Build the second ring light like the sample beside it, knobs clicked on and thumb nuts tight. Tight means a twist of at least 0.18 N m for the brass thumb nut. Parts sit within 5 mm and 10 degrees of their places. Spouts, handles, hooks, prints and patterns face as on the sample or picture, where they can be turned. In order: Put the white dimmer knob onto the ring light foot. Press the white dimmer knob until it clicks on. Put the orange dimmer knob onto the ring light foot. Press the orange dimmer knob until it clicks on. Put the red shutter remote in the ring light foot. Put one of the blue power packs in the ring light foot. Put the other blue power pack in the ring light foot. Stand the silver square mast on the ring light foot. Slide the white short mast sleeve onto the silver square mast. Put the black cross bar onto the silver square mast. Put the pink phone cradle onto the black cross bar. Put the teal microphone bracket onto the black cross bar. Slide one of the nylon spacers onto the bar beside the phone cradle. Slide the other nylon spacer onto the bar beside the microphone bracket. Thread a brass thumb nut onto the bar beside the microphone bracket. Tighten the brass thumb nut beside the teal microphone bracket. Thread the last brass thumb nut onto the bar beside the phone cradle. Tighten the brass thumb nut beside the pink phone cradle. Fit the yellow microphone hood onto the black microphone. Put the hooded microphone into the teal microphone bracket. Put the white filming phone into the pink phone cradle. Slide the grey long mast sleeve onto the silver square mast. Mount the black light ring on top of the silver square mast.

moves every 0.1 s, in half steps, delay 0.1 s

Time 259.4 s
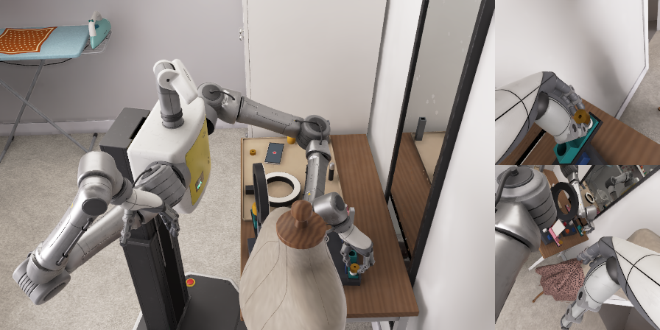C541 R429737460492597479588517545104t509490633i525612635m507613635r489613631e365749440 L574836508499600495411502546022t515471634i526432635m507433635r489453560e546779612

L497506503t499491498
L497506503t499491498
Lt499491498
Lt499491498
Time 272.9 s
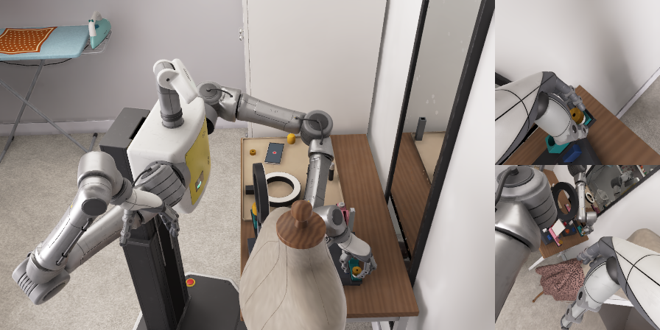C541 R429737460492597479588517545104t509490633i525612635m507613635r489613631e365749440 L573840506497600500400497508035t514475634i526428635m507419634r489456568e545767594

L499498502505402498500i499493500m500501501r500500502
L497498501504404499500t500498500i500499500m500501500e446524400
L495500502504420499500t501495500i500503501m500504500r500500501
L495498502504440499500t501496500m500505500e456500432
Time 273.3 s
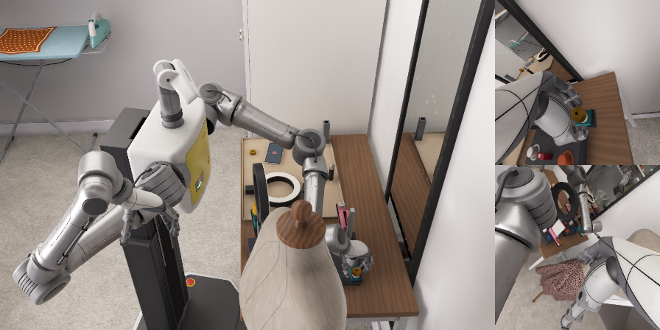C541 R429737460492597479588517545104t509490633i525612635m507613635r489613631e365749440 L574840506498600500419498442039t515474634i525419635m507419635r489456571e536772576

L497498503503468499500t500497500i500503500m500505500e475488457
L499496504501496498500t500498500i500505500m500505500
L497498503500522500500t500498500m500499500e512486515
L497498501499542502500t500498500i500504500m500499499
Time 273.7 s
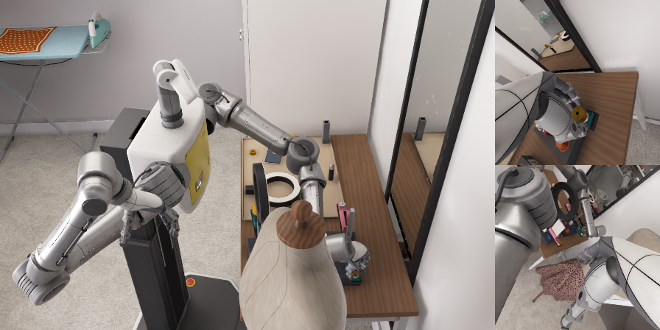C541 R429737460492597479588517545104t509490633i525612635m507613635r489613631e365749440 L574840506498600500430499429030t515470634i525424635m507424636r489456571e535770574

L499498502497568501500t500497500i500505500m500499500
L497498503497588501500i500505500
L496498505497598501500t500497500i500505500
L496498505497600501500t500502500i500505500
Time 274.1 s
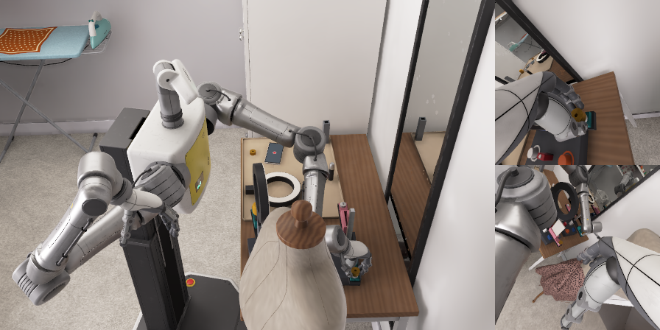C541 R429737460492597479588517545104t509490633i525612635m507613635r489613631e365749440 L573840506498600501404498474025t516468634i525429635m507423636r489456571e543766588

L496498505496598501500i500505500e532482583
L499498504496600501500t500498499i500501499m500502499
L498498506497600501500t501492499i500502499m500504499r500500498e521476573
L498498506497600503500t501488497i499503498m500506498r500500497
